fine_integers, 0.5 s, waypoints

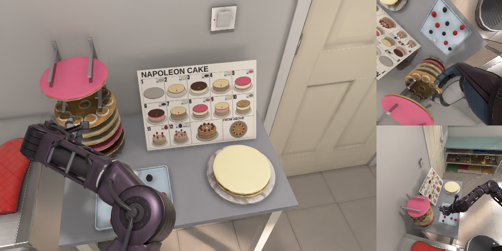R 637 -16 1131, 97 20 -17, -16 -4 -99, 18, tips 12 24 104, 20 55 106, 5 55 105, -8 34 56, -18 33 50. Base. Camera 140 -344 1721, 65 4 -76, 5 -100 -1
63713,-1589,113059,-14349,11633,-9874,1847,1241,2383,10419,1990,5494,10557,533,5485,10536,-811,3400,5564,-1762,3265,4991,0,0,0

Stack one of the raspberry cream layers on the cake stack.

70338,949,113720,-14176,11347,-9855,1888,1304,2389,10445,1950,5570,10554,536,5480,10539,-814,3374,5565,-1795,3322,4939,4,-3,-1
